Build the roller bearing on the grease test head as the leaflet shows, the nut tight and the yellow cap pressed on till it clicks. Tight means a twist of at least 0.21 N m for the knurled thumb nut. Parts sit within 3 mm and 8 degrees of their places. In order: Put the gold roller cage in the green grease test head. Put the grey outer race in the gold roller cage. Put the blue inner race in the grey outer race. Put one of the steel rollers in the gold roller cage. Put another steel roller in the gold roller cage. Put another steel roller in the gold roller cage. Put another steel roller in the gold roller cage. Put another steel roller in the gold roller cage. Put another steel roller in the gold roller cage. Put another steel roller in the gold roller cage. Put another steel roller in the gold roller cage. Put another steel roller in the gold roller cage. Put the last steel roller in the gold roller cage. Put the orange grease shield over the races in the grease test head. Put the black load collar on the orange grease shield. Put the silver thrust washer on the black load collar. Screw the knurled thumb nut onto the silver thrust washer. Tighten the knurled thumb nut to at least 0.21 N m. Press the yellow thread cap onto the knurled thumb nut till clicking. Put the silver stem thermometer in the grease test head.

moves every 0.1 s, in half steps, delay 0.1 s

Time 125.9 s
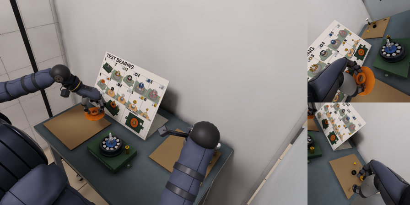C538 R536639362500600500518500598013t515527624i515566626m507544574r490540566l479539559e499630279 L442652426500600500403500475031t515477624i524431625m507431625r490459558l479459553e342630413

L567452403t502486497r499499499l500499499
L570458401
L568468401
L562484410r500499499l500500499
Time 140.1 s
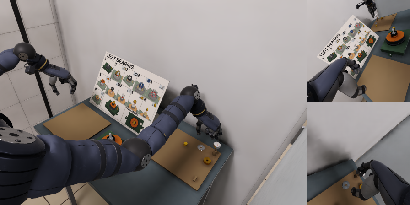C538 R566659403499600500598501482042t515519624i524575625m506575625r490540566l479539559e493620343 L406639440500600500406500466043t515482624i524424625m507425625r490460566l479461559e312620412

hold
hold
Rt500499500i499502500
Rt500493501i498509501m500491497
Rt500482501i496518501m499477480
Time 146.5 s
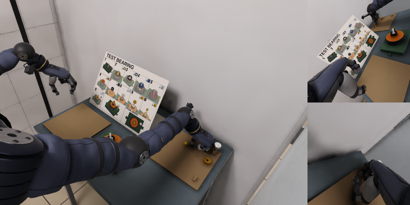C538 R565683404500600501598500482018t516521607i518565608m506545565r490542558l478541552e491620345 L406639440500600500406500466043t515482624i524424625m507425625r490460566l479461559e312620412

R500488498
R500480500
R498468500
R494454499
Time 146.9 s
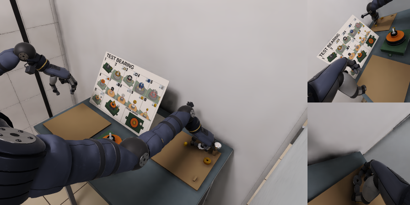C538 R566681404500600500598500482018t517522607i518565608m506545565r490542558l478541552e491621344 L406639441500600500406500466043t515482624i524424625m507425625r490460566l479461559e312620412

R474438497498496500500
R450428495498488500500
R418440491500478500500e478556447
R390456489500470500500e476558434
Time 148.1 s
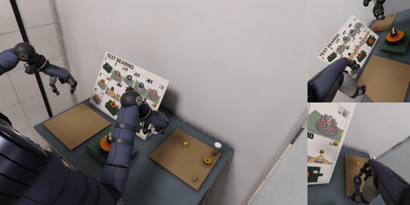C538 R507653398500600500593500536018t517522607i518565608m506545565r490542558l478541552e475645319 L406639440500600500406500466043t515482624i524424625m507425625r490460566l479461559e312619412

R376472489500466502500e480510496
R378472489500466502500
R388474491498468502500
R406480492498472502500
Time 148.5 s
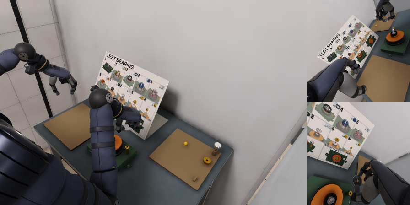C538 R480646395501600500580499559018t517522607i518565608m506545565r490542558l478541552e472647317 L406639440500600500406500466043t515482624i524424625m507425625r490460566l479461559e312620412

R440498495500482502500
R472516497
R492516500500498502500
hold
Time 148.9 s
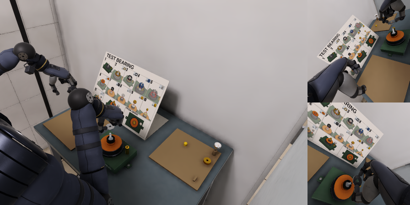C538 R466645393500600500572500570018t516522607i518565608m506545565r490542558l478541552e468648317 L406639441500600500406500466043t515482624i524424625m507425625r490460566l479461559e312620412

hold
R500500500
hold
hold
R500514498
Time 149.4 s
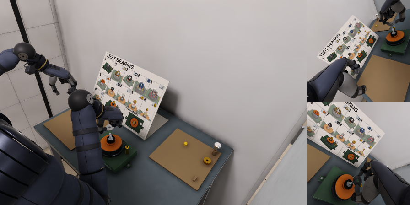C538 R466646393500600499571501570018t516522607i518565608m506545565r490542558l478541552e467648317 L406639440500600500406500466043t515482624i524424625m507425625r490460566l479461559e312620412

R500528498
R500532500
R502530500
R502524498
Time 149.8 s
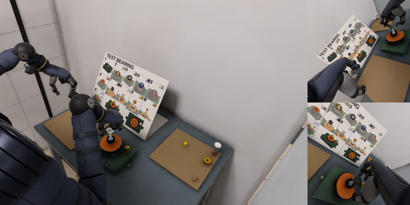C538 R466651393500600499571501570018t516522607i518565608m506545565r490542558l478541552e467649313 L406639440500600500406500466043t515482624i524424625m507425625r490460566l479461559e312620412

R500520498
R498524500
R498532500t499502499i500495499
R500530500l500500501e505500483
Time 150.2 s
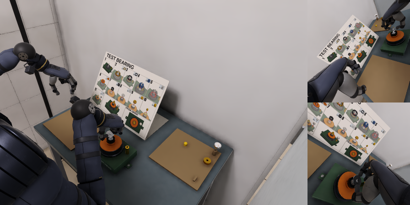C538 R466656393500600499571501570017t516522607i518563607m506545565r490542558l478541552e466650310 L406639440500600500406500466043t515482624i524424625m507425625r490460566l479461559e312620412

R500522500
R500512500
hold
Rt500503498
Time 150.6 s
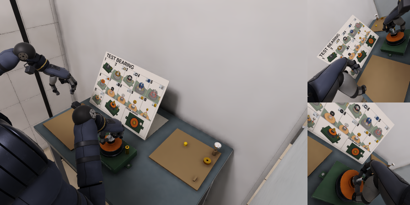C538 R466662393500600499571501570017t516522607i518563608m506545565r490542558l478541553e467650307 L406639440500600500406500466043t515482624i524424625m507425625r490460566l479461559e312619412

Rl501500500
Rt500502499i501496498
R500498500t500501500i500498499l501500500
Rt500499500i500501500l499500500
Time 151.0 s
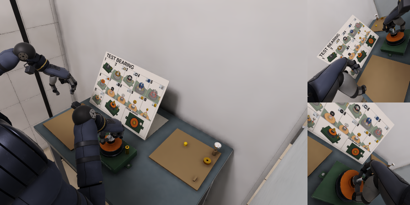C538 R466662393500600499571501570016t516523607i518564608m506545565r490542558l478542553e467650307 L406639440500600500406500466043t515482624i524424625m507425625r490460566l479461559e312619412

R500496500t500497500i500502500
R500492500t499495501i499504500
R500476500t499495500i500505500
R504456499t499495500i499510499m500499504r500498503l501498503
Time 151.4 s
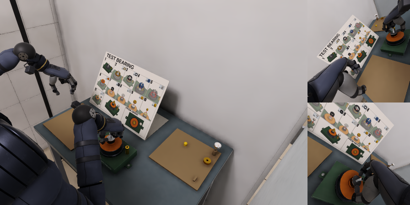C538 R466661393500600499571501570020t516520607i517565608m506545565r490542558l477541553e467650307 L406639440500600500406500466043t515482624i524424625m507425625r490460566l479461559e312619412

R523438498500502500500t500499499m500500506r500499505l501499503
R546432494500506500500t501501499m500500506r500500504l501498505
R581460493500516500500m500500505r500500504l501499504
R612496491500526500500m500499504r500500502
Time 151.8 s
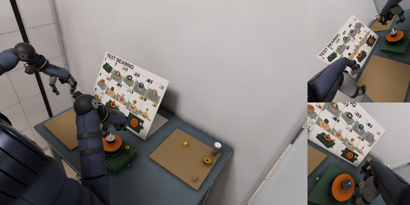C538 R471648393500600500573500569028t515517607i517575607m506544570r490541562l478540556e470648314 L406639441500600500406500466043t515482624i524424625m507425625r490460566l479461559e312619412

R625518487500532500500r500500502
R625528487500532498500r500500502l500500501e535490478
R625532487500532498500m500500501e534488480
R625532487500534498500r500499501e529488489
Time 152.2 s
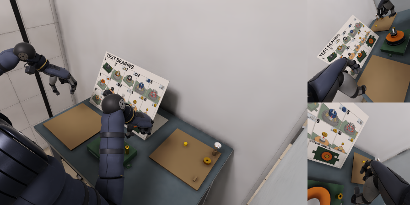C538 R497651390499600500586501551026t516518606i516575607m506543574r490541564l478539559e477646311 L406639440500600500406500466043t515482624i524424625m507425625r490460566l479461559e312620412

R624532489500532498500r500499501e527486497
R626530489500532498500
R627530487500532498500
R625532487500532498500
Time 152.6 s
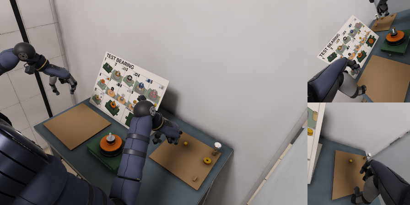C538 R525657388499600499596501528026t516518606i516575607m506543574r490540566l478539559e483643310 L406639440500600500406500466043t515482624i524424625m507425625r490460566l479461559e312619412

R625532487500534498500
R622530489500532498500
R614528491500528498500
R597526492501526496500
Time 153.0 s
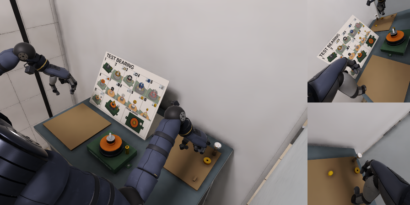C538 R553664385499600500600501504026t516518606i516575607m506543574r490540566l478539559e490637316 L406639440500600500406500466043t515482624i524424625m507425625r490460566l479461559e312619412

R560530493501518496500
R527530497
R508520500
hold
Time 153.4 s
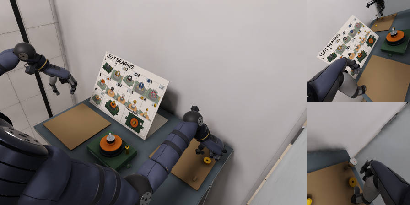C538 R567671384500600500600500490026t516518606i516575607m506543574r490540566l478539559e494633322 L406639441500600500406500466043t515482624i524424625m507425625r490460566l479461559e312619412

hold
hold
Rt500500501i500501502m500500501
Rt501496508i500507510m499501511
Rt502487516i501519517m499510532
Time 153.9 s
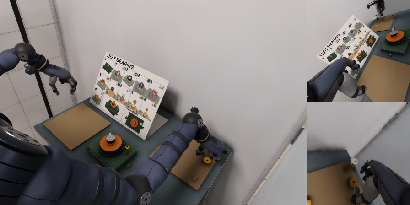C538 R568672384500600500600500491027t516518607i516576609m506543575r490540566l478539559e494633322 L406639440500600500406500466043t515482624i524424625m507425625r490460566l479461559e312619412

Rt499476516i503526514m499538547
Rt499475509i506521507m501559539
Ri503510500m501553519
Rt499493499i505503500m501531503
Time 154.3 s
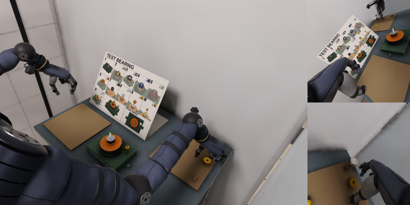C538 R568672384500600500600500491088t516493624i520604625m506587625r490540566l478539559e494633322 L406639440500600500406500466043t515482624i524424625m507425625r490460566l479461559e312619412

Rt499497499
hold
R500502500500502500500t500506501i501493501m500493500
R500506500500506500500t500515501i500485501m500488500
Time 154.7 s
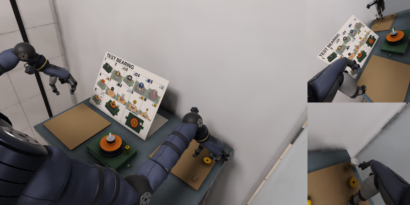C538 R568672384500600500600500490096t515488623i524605624m506606625r490540566l478539559e494633322 L406639440500600500406500466043t515482624i524424625m507425625r490460566l479461559e312619412

R500508500500508500500t500515501i500486501m500488500
R500508500500508500500t500512500i500489500m500488500
R498510502500508500500t500512500i500489500m500488500
R498514502500510500500t500513500i500489500m500488500
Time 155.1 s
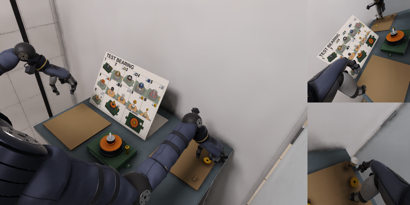C538 R568674384500600500599500485070t515505624i524588626m506590625r490540566l478539559e494633323 L406639440500600500406500466043t515482624i524424625m507425625r490460566l479461559e312619412

R500518500500508500500t500511500i500490500m500488500
R500520498t500506500i500499500m500498500r500500499l501500500
R500520498t500499500i500498500m500499500r501500500
Rt500501500i500497500m500498500r501500500
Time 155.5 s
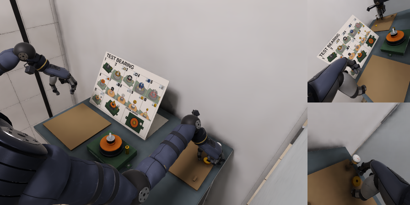C538 R567678384500600500598500480048t515516624i524579626m506580625r490540566l479539559e493633325 L406639441500600500406500466043t515482624i524424625m507425625r490460566l479461559e312619412

Rt500512498i499491499m500491498r500500498l500500498
Rt499500500i500499500m500499500r499500500l500500501
Rt500499500i500501500m500499500l500500501
R500500500t500502501i500496500m500497501
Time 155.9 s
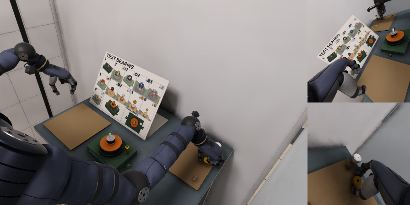C538 R567678384500600500598500480039t515521624i524574625m506576625r490540565l479539559e493633325 L406639440500600500406500466043t515482624i524424625m507425625r490460566l479461559e312619412

Rt500504500i500495500m500495500
Ri500495500m500495500
Rt500505500i500495500m500495500
Ri500495500m500495500
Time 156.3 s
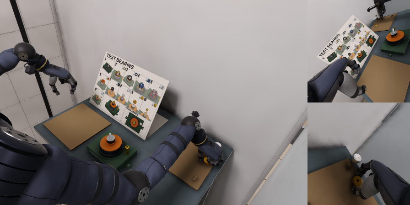C538 R567678384500600500598500480033t515523624i524570626m506571625r490540566l479539560e493633325 L406639440500600500406500466043t515482624i524424625m507425625r490460566l479461559e312619412

Rt500504500i500495500m500495500
Rt500499500i500495500m500495500
Ri500499500m500495500
Rt500504499i500498499m500499499
Rt501513497i499496498m500498498r500500498l500500498
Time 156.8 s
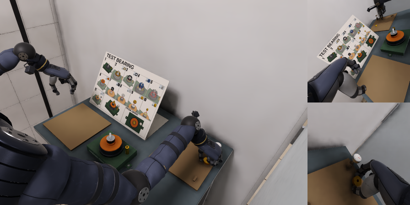C538 R568678384500600500598500480027t515523625i524565626m506565626r490540566l479539560e493633325 L406639440500600500406500466043t515482624i524424625m507425625r490460566l479461559e312619412

R498490500t502519496i499493498m500496498r500500497l501500497
R498470500m500494498
R487454502500494500500t501515496i499492498r500500497l501501497e507500487
R458444504500478500500i499491497m500492497r500500497e500514467
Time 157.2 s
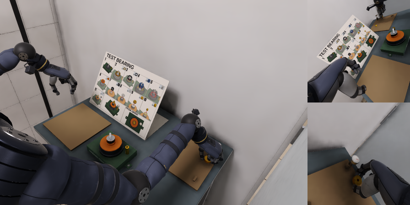C538 R567674384500600500598500481024t515527624i524566626m506567625r490540563l479539557e493633324 L406639441500600500406500466043t515482624i524424625m507425625r490460566l479461559e312619412

R432446505500462500500t501515496i498490497l500500498
R417456507500450502500t502516496r500500497l500500498
R409466507500444502500l500500498
R407470509500442500500r500501497l500501498
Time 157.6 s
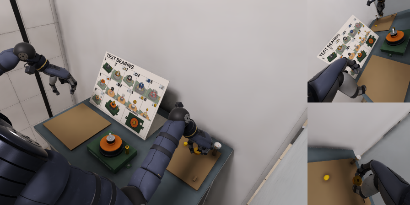C538 R552664385500600500599500512024t515527624i524565625m506566625r490540560l479540554e491637315 L406639440500600500406500466043t515482624i524424625m507425625r490460566l479461559e312619412

R406472511500440500500
R406472511500440502500i499491498r500501498l500501498
R405472508500440502500e504500460
R405470508500442502500e509496465
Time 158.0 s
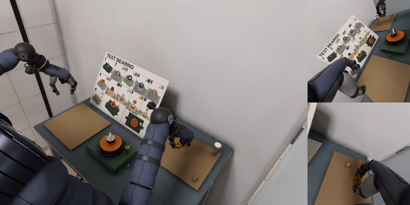C538 R531657387501600500584499554024t515527624i524566625m506566625r490541557l478541552e489641304 L406639440500600500406500466043t515482624i524424625m507425625r490460566l479461559e312619412

R407470509500442502500r500501499l500501499
R406472511500440502500
R406470511500440502500
R406470511500442502500r500502499
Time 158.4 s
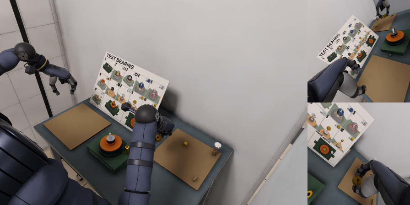C538 R510651389501600500552500585024t515527624i524565625m506566625r490542556l478542551e490640298 L406639440500600500406500466043t515482624i524424625m507425625r490460566l479461559e312619412

R406470511502442502500
R406470511502440502500
R407470509500440502500
R406470511500442502500
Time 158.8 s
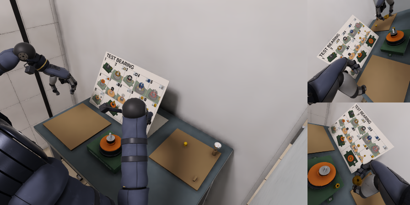C538 R489644391500600500510500600024t515527624i524565625m506566625r490543556l478542551e493638299 L406639440500600500406500466043t515482624i524424625m507425625r490460566l479461559e312619412

R408470511500442502500
R410470511500444502500
R425480508500452502500
R454502506502470502500
